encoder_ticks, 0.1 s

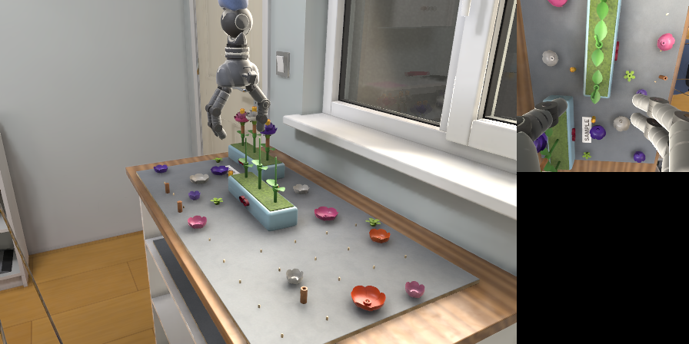R joints 105 19 -114 106 -67 8 -2, 710 6 205, 1 2 -100, -100 4 -1, 94, tips 0 -64 177, 15 53 178, -15 54 178. Torso joints 800. Base. Camera 261 -943 469, 44 83 -35, 88 -47 0
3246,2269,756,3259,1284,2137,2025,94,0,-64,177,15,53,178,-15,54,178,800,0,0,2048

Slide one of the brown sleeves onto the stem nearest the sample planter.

3240,2252,765,3273,1276,2139,2055,76,0,-55,177,15,41,178,-15,42,178,800,0,0,2048
